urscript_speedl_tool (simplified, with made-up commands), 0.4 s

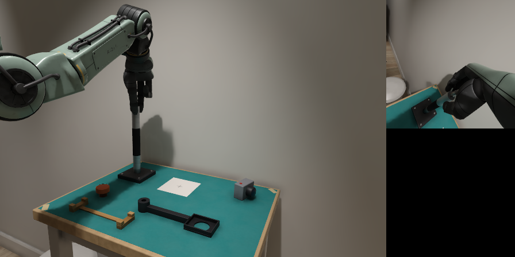R -176 117 795, 1 100 0, -8 0 100, 25, tips 19 35 148, 31 78 150, 8 78 149, -14 49 79. Camera 347, 1 22 98, 100 -3 0

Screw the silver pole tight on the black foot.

speedl(in_tool([-0.004, 0.002, 0.000, -0.01, -0.01, -1.56]), a=5)
rq_move(198)
set_thumb([0.003, -0.002, 0.000])
set_index([0.000, 0.000, 0.000])
set_middle([0.000, 0.000, 0.000])
set_ring([0.000, 0.000, 0.000])
